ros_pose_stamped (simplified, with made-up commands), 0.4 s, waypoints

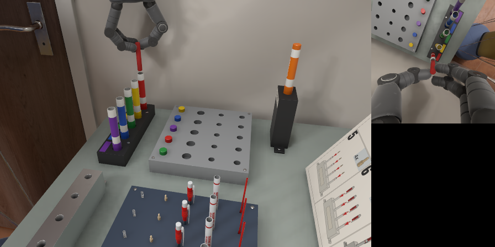R 572 143 163, 0 -1 -100, -100 -9 0, 2, tips 0 -15 159, 15 12 161, -15 7 158. Camera 633 -598 418, 6 83 -55, 100 -8 -1
pose: {position: {x: 0.5717, y: 0.1425, z: 0.1630}, orientation: {x: 0.738, y: -0.675, z: 0.002, w: 0.002}}
gripper: {position: 0.0019}
thumb: {thumb_x: 0.0000, thumb_y: -0.0147, thumb_z: 0.1586}
index: {index_x: 0.0152, index_y: 0.0122, index_z: 0.1608}
middle: {middle_x: -0.0152, middle_y: 0.0071, middle_z: 0.1583}

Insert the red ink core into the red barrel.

pose: {position: {x: 0.5713, y: 0.1415, z: 0.1472}, orientation: {x: 0.738, y: -0.675, z: 0.004, w: 0.005}}
gripper: {position: 0.0000}
thumb: {thumb_x: 0.0000, thumb_y: -0.0116, thumb_z: 0.1570}
index: {index_x: 0.0152, index_y: 0.0078, index_z: 0.1591}
middle: {middle_x: -0.0152, middle_y: 0.0077, middle_z: 0.1584}
